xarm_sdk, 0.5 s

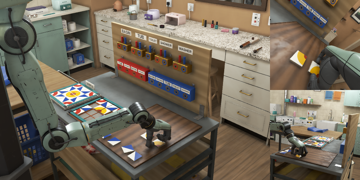R 513 -281 10, 2 -1 -100, 93 -37 2, 28, tips 22 23 129, 22 89 130, 8 52 90, -13 48 79. Base. Camera -563 -786 893, 78 44 -45, 48 -88 -4
arm.set_servo_cartesian([513.4, -281.4, 9.9, 178.9, -0.1, 68.0])
arm.set_gripper_position(207)
arm.move_thumb(21.8, 23.3, 128.9)
arm.move_index(22.1, 88.9, 130.5)
arm.move_middle(8.3, 52.0, 89.7)
arm.move_ring(-13.4, 48.2, 79.5)
base.move(0.0, 0.0, 0.0)

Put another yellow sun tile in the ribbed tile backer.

arm.set_servo_cartesian([513.3, -282.5, 13.1, 178.9, -0.1, 68.0])
arm.set_gripper_position(71)
arm.move_thumb(22.3, 29.5, 127.8)
arm.move_index(22.7, 81.5, 129.3)
arm.move_middle(8.3, 52.0, 87.2)
arm.move_ring(-13.4, 48.2, 77.5)
